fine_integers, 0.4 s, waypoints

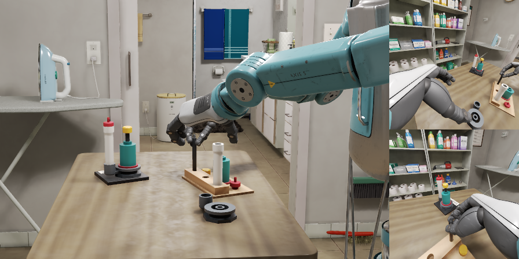R 514 -167 822, 32 56 -77, 87 -50 0, 6, tips 15 36 125, 21 57 126, 4 56 126. L 466 207 912, -12 -70 -71, -99 16 1, 83, tips 15 2 124, 21 -96 126, 4 -96 126. Base. Camera 417 1245 1136, 7 -98 -20, -100 -7 0
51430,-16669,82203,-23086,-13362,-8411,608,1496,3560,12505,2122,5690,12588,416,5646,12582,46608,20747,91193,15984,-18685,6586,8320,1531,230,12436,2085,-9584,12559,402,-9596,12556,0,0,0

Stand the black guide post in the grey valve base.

51430,-16669,83403,-23090,-13357,-8401,0,1695,5332,11838,2026,4782,12176,435,5204,12295,46560,20791,91254,15985,-18686,6586,8356,1451,265,12436,2081,-9603,12555,404,-9615,12557,-54,-39,0
